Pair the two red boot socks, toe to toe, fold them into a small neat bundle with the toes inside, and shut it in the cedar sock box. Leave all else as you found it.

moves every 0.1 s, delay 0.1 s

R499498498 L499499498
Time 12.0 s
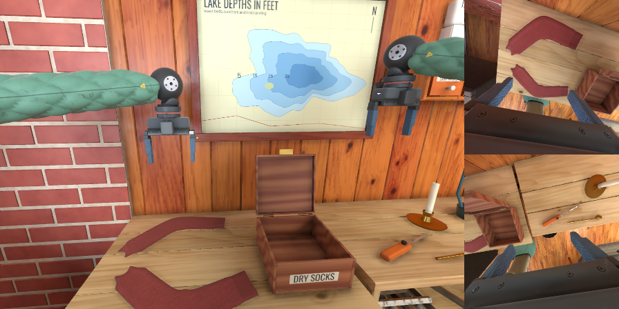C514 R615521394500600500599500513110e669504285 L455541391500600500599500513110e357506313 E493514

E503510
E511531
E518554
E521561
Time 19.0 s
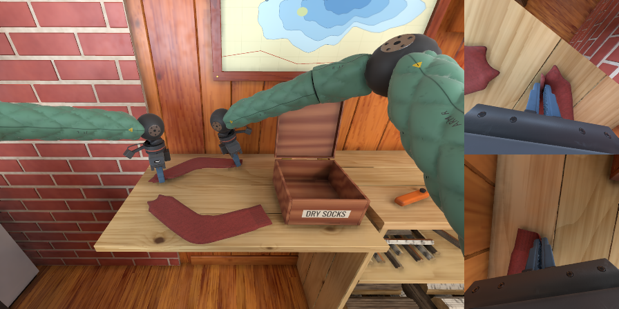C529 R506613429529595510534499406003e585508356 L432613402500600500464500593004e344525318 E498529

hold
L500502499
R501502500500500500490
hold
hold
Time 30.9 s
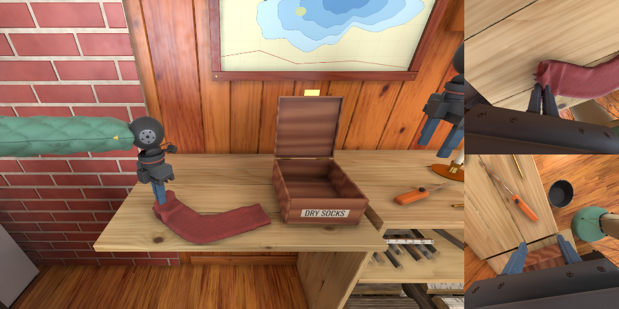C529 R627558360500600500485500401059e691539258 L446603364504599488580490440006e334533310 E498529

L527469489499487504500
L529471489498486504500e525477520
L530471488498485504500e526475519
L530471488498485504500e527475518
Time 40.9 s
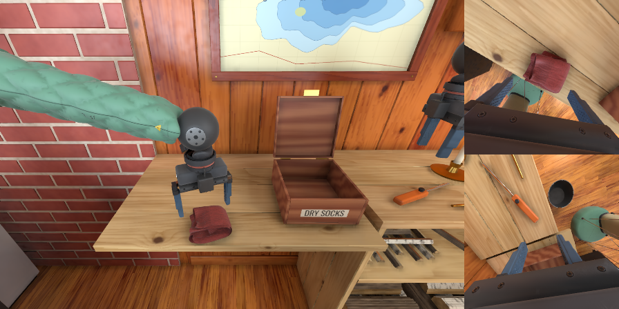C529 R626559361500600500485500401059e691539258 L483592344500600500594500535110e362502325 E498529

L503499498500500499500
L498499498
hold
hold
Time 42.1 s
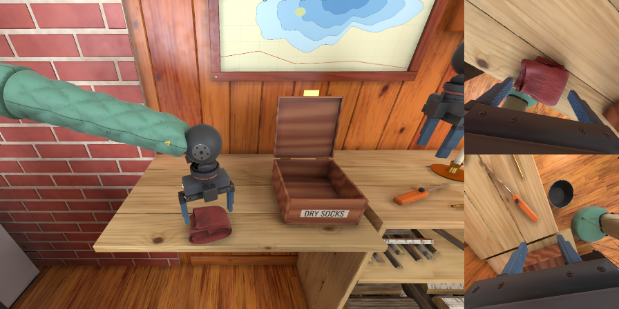C529 R626559360500600500485500401059e691539258 L483604348501600500594500535110e365507330 E498529

L499521500
L499518499
L499510499
Le503501503
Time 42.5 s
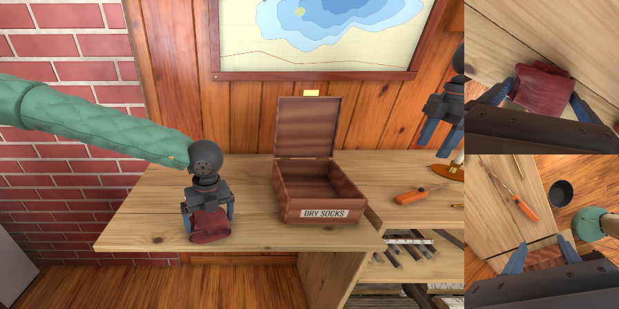C529 R626559360500600500485500401059e690539258 L483612348500600500594500535110e366512333 E498529

hold
L499498499500500500460
L499499499500500500460
L499499499500500500460
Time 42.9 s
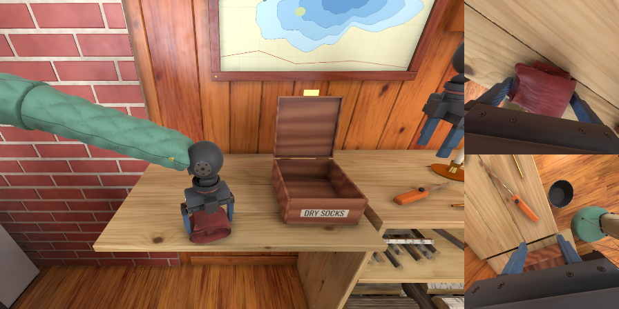C529 R626558360500600500485500401059e691539258 L483612349500600500594500535105e367511333 E498529

L499499499500500499460
L499499499500500499490
L499499499500500500490
L499499499500500500490
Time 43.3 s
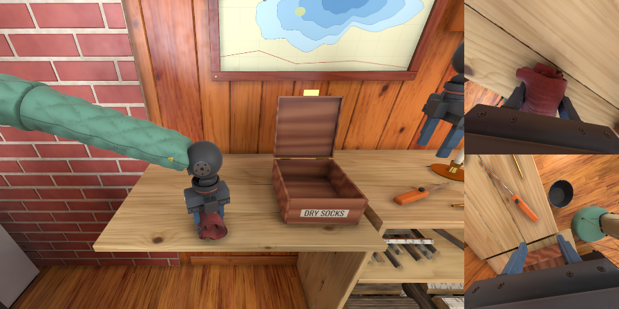C529 R626558360500600500485500401059e691539258 L483612349500600500594500535060e366512333 E498529

L500499499500500500490
L499499498500500500496
hold
L499499499
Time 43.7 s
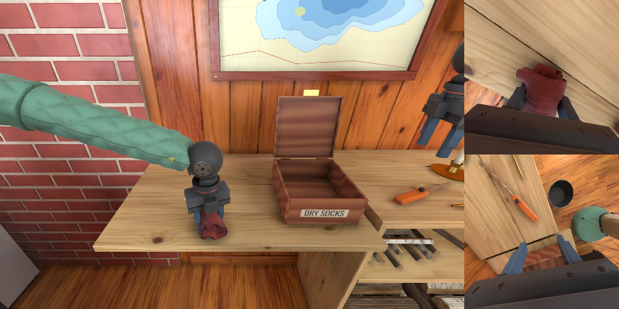C529 R626558360500600500485500401059e690539258 L483612348500600500594500535045e366512333 E498529

hold
L499497499
L499489499
L500479499
L503471500
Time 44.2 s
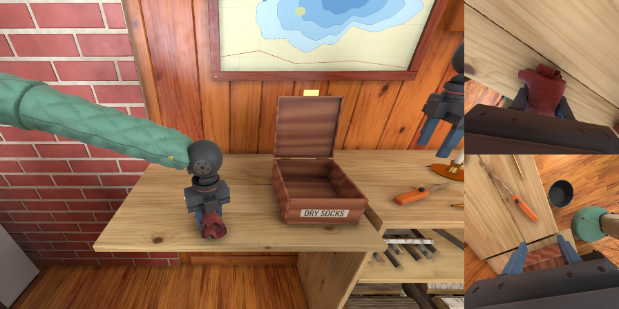C529 R626558360500600500485500401059e691539258 L483611348500600500594500535042e366511333 E498529

L507465501e506484497
L512461504e512481499
L518460506e517482502
L522459507e521483504
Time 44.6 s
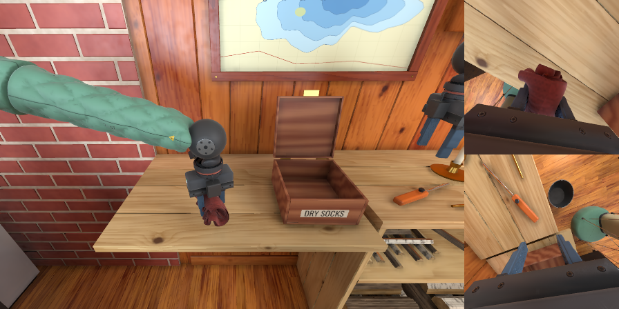C529 R626559360500600500485500401059e691539258 L486598349500600500594500535042e367505330 E498529

L523461507e522484505
L519468506
L513477503
L506488501
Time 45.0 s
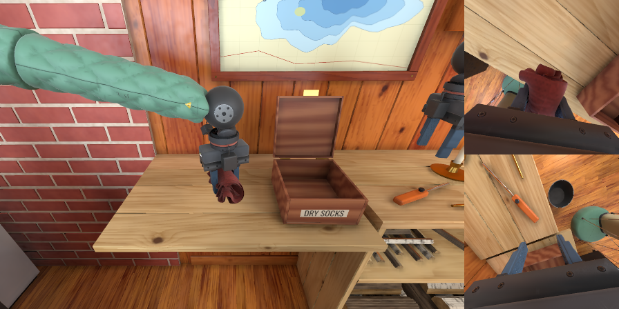C529 R626559360500600500485500401059e690539258 L495582353500600500594500535042e374497331 E498529

hold
L499499499
hold
hold
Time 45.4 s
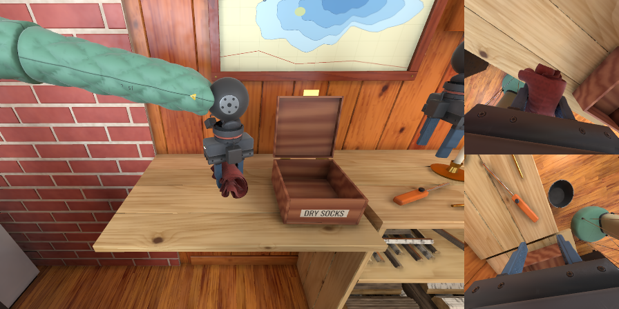C529 R626559360500600500485500401059e690539258 L497579353500600500594500535042e376496331 E498529

hold
hold
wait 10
L509498504500503500500
L520497511500506500500
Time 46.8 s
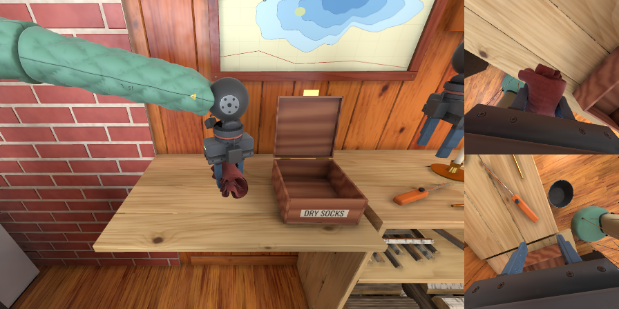C529 R626559360500600500485500401059e690539258 L497579353500600500594500535042e376496331 E498529

L532496518500509500500e535503520
L539496522500510500500e542504522
L545495525501512500500e547506524
L545495525501512499500e548510524
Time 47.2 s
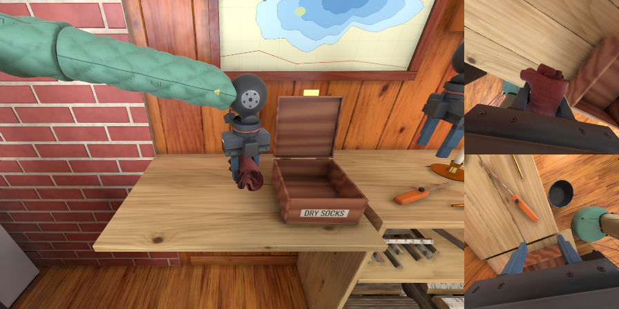C529 R626558360500600500485500401059e690539258 L510578360500600499597500524042e389496338 E498529

L545494524501513499500e548511522
L547495522500513500500e551512521
L548496518501509500500e553511518
L552498513501506499500e556510516
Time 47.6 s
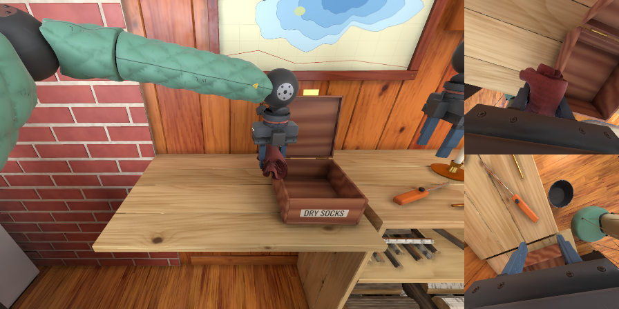C529 R626558360500600500485500401059e690538258 L530577371500600500600500505042e407499346 E498529

L552500507e555510513
L552503502e557510510
L544513500e550514509
L536523499
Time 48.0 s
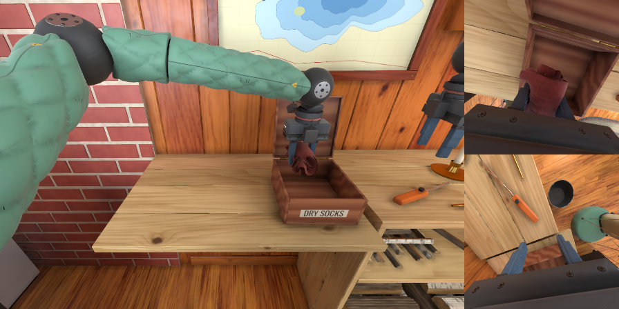C529 R626559360500600500485500401059e690538258 L552577375500600500600500500042e429501350 E498529

L522534499
L509540499
L501540500e513526510
L499535499e511522508
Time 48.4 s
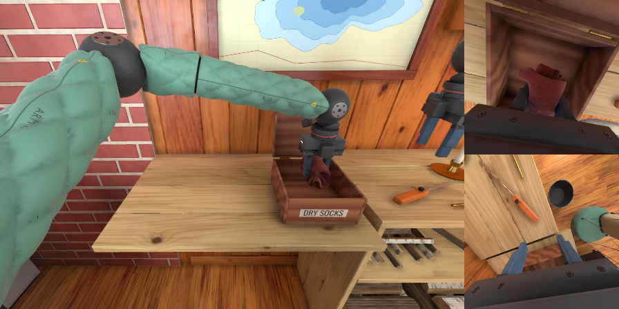C529 R625558360500600500485500401059e689538258 L562591375500600500600500500042e440509354 E498529

L499529498500501500500e510518506
L499524498
L500519499
L499518499500500500540
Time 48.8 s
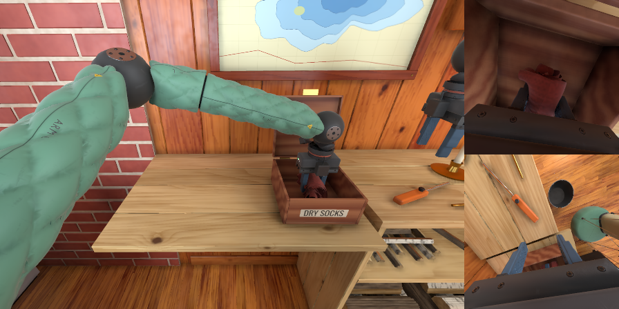C529 R625558360500600500485500401059e690538258 L563605375500600500600500499042e442515356 E498529

L498510499501500500540
L498502499501500500540
L499498499500500500540
L500498499500500500532
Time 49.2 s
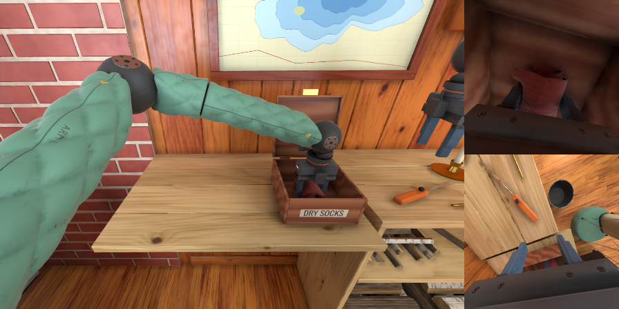C529 R625558360500600500485500401059e690538258 L563610375500600501600500499073e443517357 E498529

hold
L499498499
hold
hold
hold
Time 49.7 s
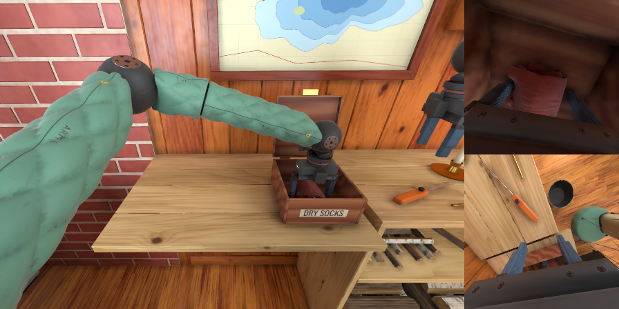C529 R625558360500600500485500401059e690538258 L563610375500600500600500499105e443517357 E498529

hold
L499489499
L499477499
L499466499
L499460499
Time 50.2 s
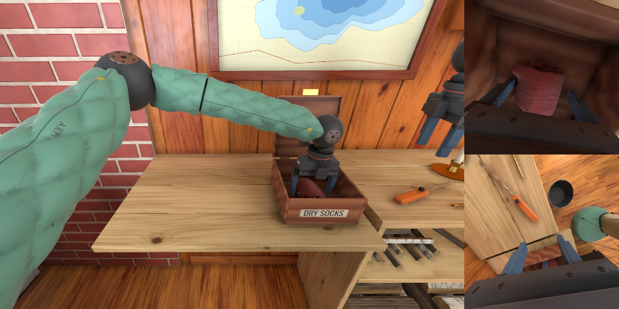C529 R625558360500600500485500401059e689538258 L563604375500600500600500499105e442515356 E498529

L499457500e502484494
L499456502500500500493
L499454506
L499453510500500500486
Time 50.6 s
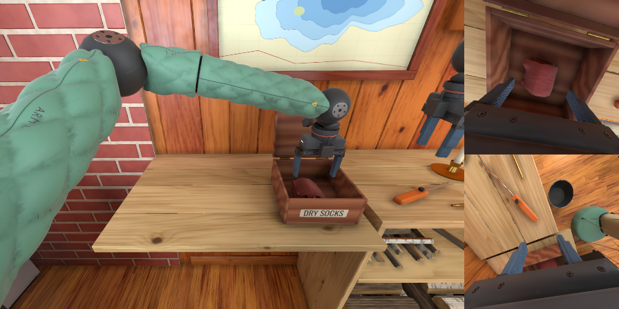C529 R625558360500600500485500401059e690538258 L563586376500600501600500499105e440507353 E498529

L499453513e506489495
L499450516500500500492e508488494
L499451516e509489494
L499451517500500500493e512491495
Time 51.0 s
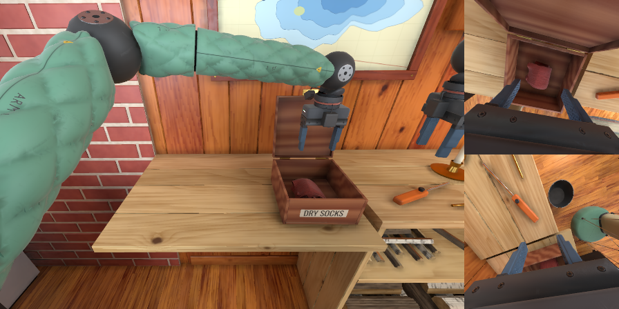C529 R625558360500600500485500401059e690538258 L563566383500600500600500499083e440500350 E498529

L499451519e514492495
L499454521e517494496
L499456524e520495496
L499456527e523496496
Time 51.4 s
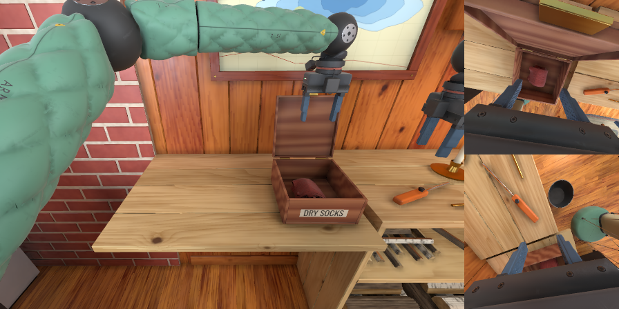C529 R625558360500600500485500401059e690538258 L563547391500600500600500499076e443494347 E498529

L499460528e526499497
L499463527e528501497
L498471522
L499480515
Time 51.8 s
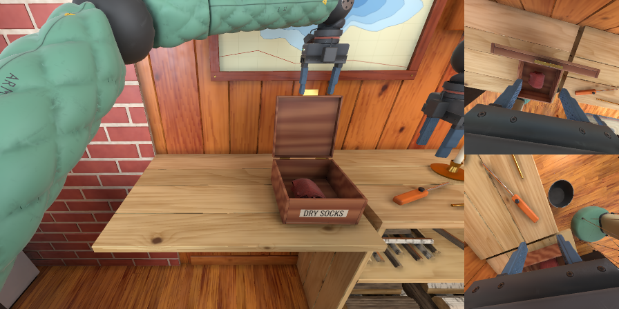C529 R625559360500600500485500401059e689538258 L563530404500600500600500499076e450491345 E498529

L499489507
L498496501
hold
hold
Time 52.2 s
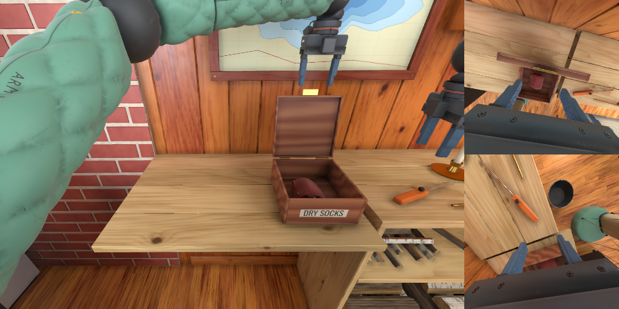C529 R625558360500600500485500401059e689538258 L563527407500600500600500499076e453491344 E498529

hold
hold
L499501507500499499495
L499503514500499499492
L499508516
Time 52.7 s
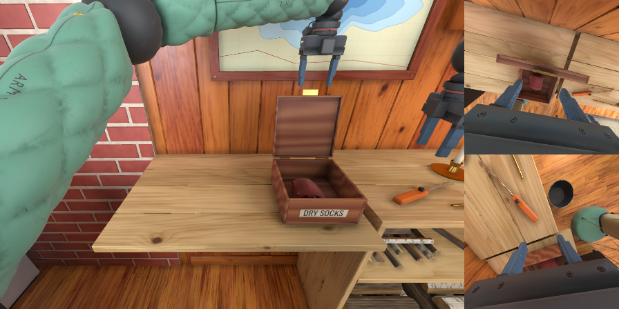C529 R625558360500600500485500401059e689538258 L563528409500600500600500500068e453491344 E498529

L499511513
L498512507
L498512501
L498507498
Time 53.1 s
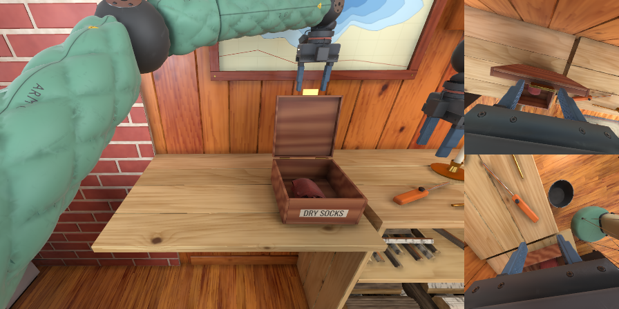C529 R625559360500600500485500401059e689538258 L563533414500600500600500500068e456495346 E498529

hold
L499498499
L499498499500500500477
hold
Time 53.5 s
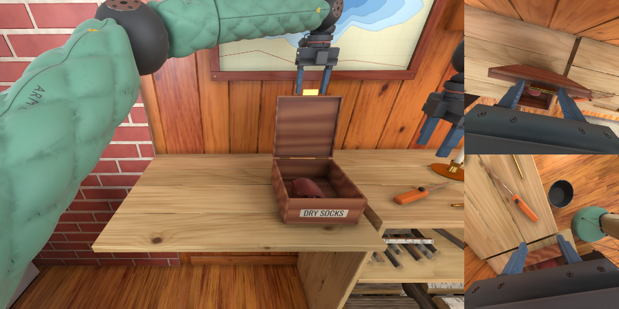C529 R625558360500600500485500401059e690538258 L563534414500600500600500500068e455496347 E498529

hold
hold
hold
hold
hold
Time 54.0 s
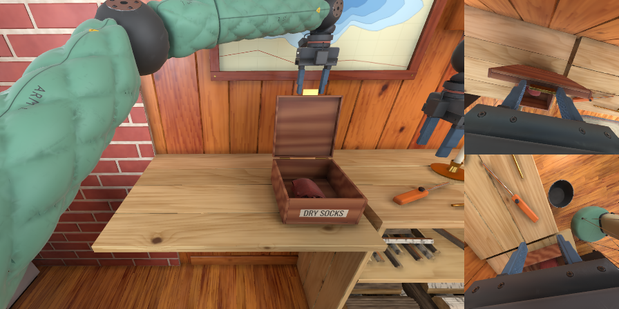C529 R625558360500600500485500401059e689538258 L563534414500600500600500500051e455496347 E498529

hold
L498498497
L498497490501500499493
L498496481501500500504
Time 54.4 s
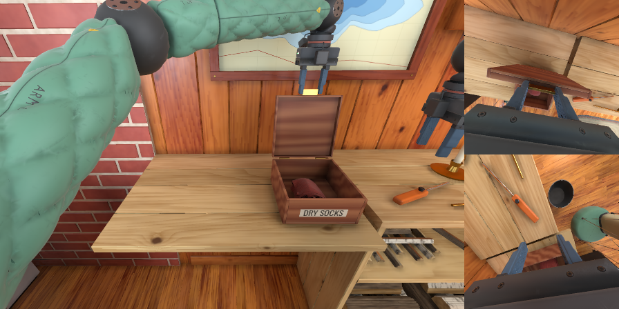C529 R625558360500600500485500401059e689538258 L563534413500600500600500500050e455496346 E498529

L498496469501500500500e496494498
L499498460e492491496
L499501455501500500500
L499504452501500500500
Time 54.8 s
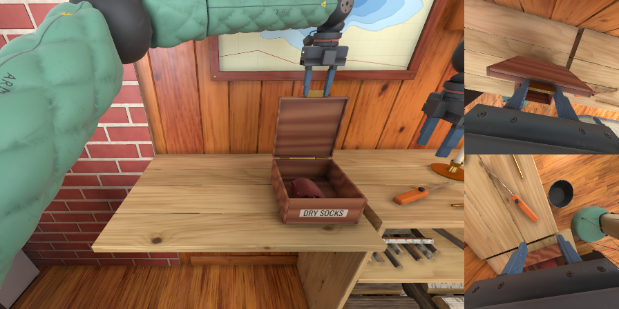C529 R625558360500600500485500401059e689538258 L563534400500600502600500500050e449491345 E498529

L499508453501499500500
L499512453501499500500
L500516454501500500500e494496498
L500519456501500500500e497497498
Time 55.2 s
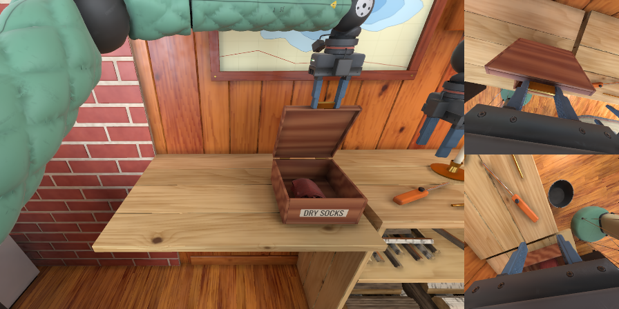C529 R625558360500600500485500401059e690538258 L563538381500600505600500500050e441487343 E498529

L500524457501500500500e499500500
L500526460501500500500
L500530462501500500500
L500533466501500500500
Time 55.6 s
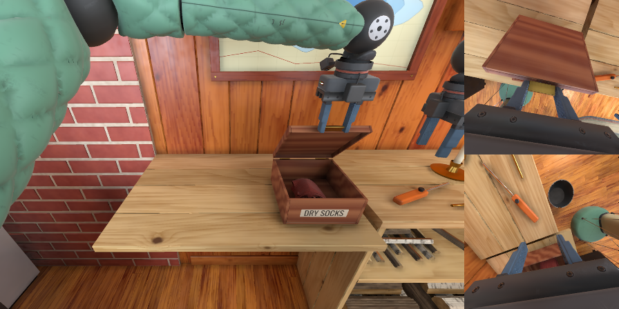C529 R625558360500600500485500401059e690538258 L563549364500600508600500500050e438484341 E498529

L500536469501500499500
L500538472501500499500e509509505
L500538477502500499500
L500537480
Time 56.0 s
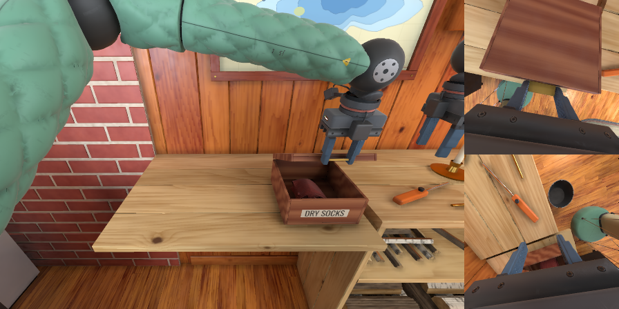C529 R625558360500600500485500401059e690538258 L563565352500599511600500500050e438486342 E498529

L499530486
L499525489500500499500
L499521492
L499520493501501500500e510509505
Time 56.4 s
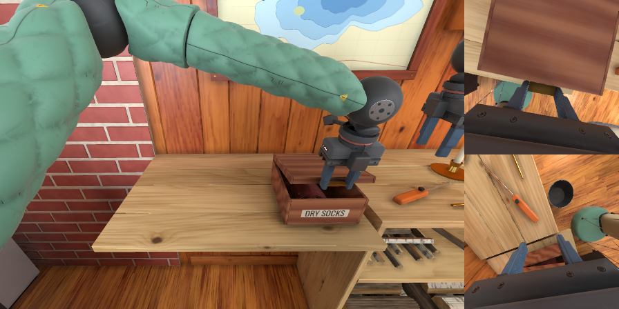C529 R625558360500600500485500401059e689538258 L563578347500599512600500501050e441489344 E498529

L499519495e511509505
L499518496
L499517496500500499500
L499516497
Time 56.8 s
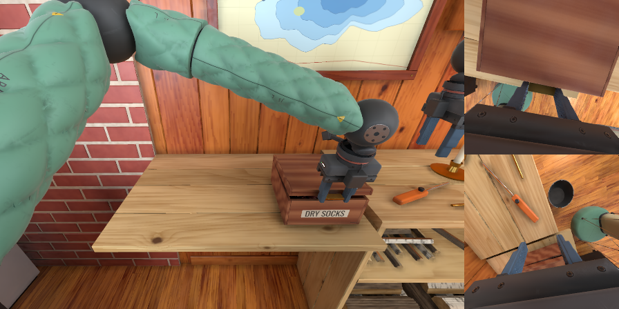C529 R625558360500600500485500401059e690538258 L563587345500599514600500501050e443491345 E498529

L499509497
L499501498500500500500
hold
hold
L499500498500500500525
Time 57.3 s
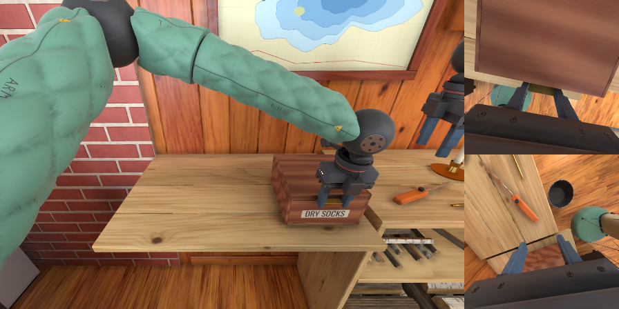C529 R625558360500600500485500401059e690538258 L563591345500599514600500501050e444493346 E498529

hold
hold
hold
hold
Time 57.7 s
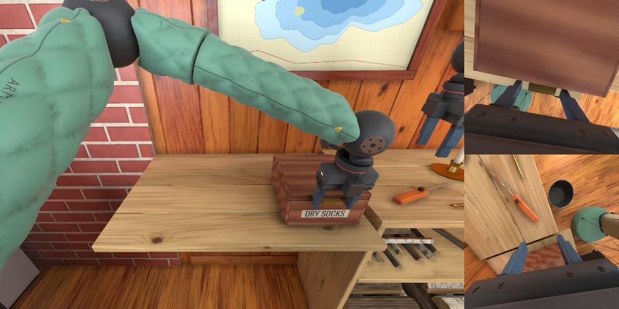C529 R625558360500600500485500401059e689538258 L563591345500599514600500501075e444493346 E498529

hold
L499493498
L499484496
L498474493
L496467492e496488493
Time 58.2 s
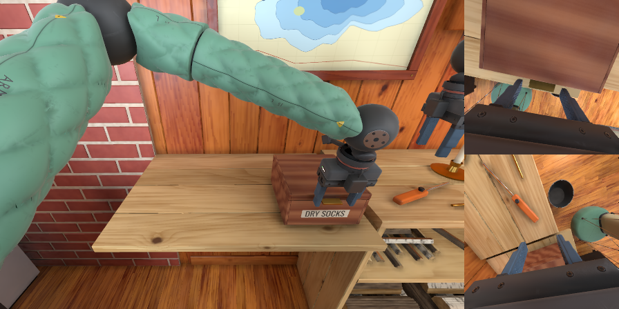C529 R625558360500600500485500401059e689538258 L563587344500599514600500501075e444492345 E498529

L491461491500500500507e491485491
L484457490e483484491
L479457490500500500512e479486491
L477458491e477487491
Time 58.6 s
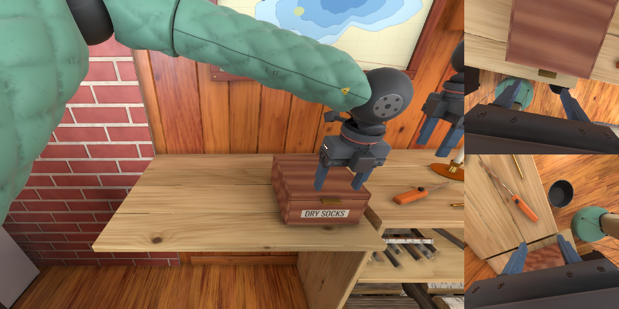C529 R625558360500600500485500401059e689538258 L559571340500599514600499501087e438484341 E498529

L479463492500500500503e480490492
L484471493e487493494
L490482495e494498498
L495492497e500501501
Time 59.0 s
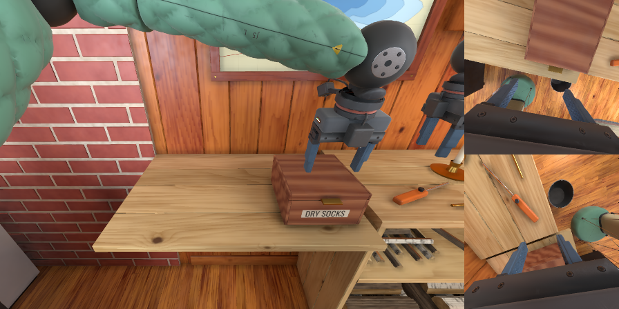C529 R625558360500600500485500401059e690538258 L552557338501599515600499500090e428478336 E498529

Le504503503
hold
hold
hold
hold
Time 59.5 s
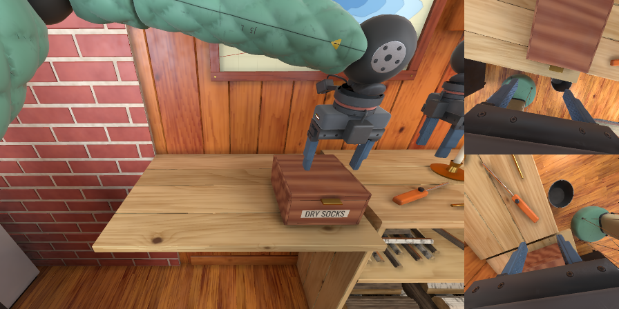C529 R625559360500600500485500401059e690538258 L551556337500599514600500501090e426477336 E498529

L498498499
hold
hold
hold
hold
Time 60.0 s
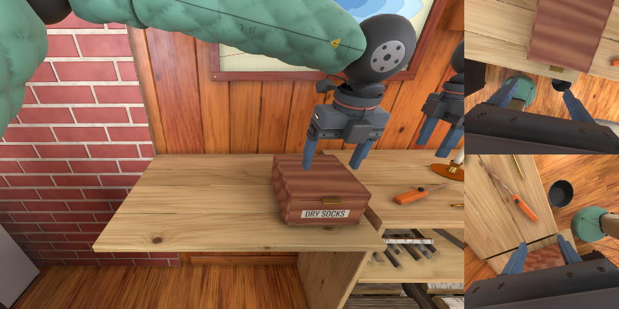C529 R625559360500600500485500401059e690538258 L551556338500599514600500501090e426477336 E498529

hold
hold
hold
hold
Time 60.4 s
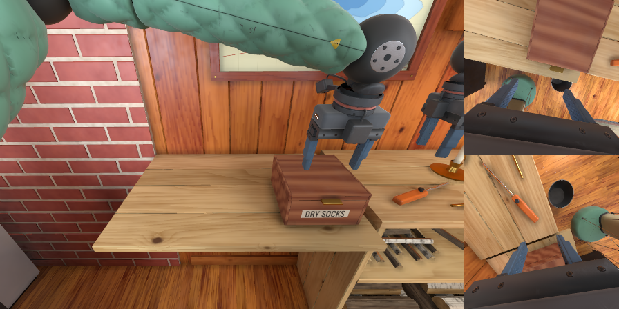C529 R625559360500600500485500401059e690538258 L551556338500599514600500501090e426477336 E498529

hold
hold
hold
hold
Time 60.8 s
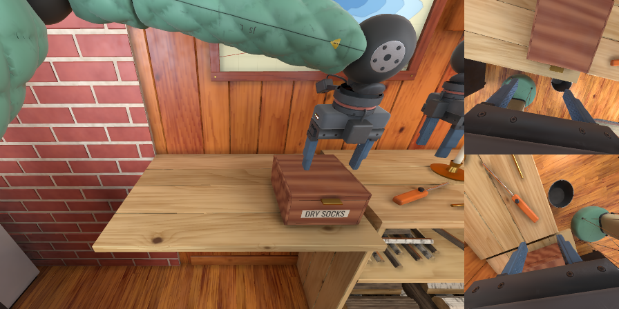C529 R625559360500600500485500401059e690538258 L551556338500599514600500501090e426477336 E498529

done
